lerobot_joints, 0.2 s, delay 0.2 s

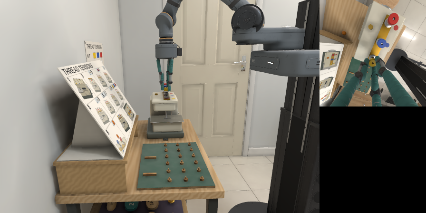R joints -9 39 35 115 -9 34 166, 510 -144 239, 0 0 -100, -41 -91 0, 24. Torso joints 867. Base. Camera 561 832 413, -2 -96 -26, -100 2 -2
{"j1.pos": -9.4, "j2.pos": 39.2, "j3.pos": 34.9, "j4.pos": 115.4, "j5.pos": -8.7, "j6.pos": 34.2, "j7.pos": 165.6, "grip.pos": 19, "t1.pos": 867.3, "forward.pos": 0.0, "left.pos": 0.0, "turn_left.pos": 0.0}

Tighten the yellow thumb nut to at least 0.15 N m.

{"j1.pos": -8.7, "j2.pos": 38.6, "j3.pos": 34.6, "j4.pos": 115.7, "j5.pos": -8.6, "j6.pos": 34.2, "j7.pos": 162.1, "grip.pos": 11, "t1.pos": 867.4, "forward.pos": 0.0, "left.pos": 0.0, "turn_left.pos": 0.0}
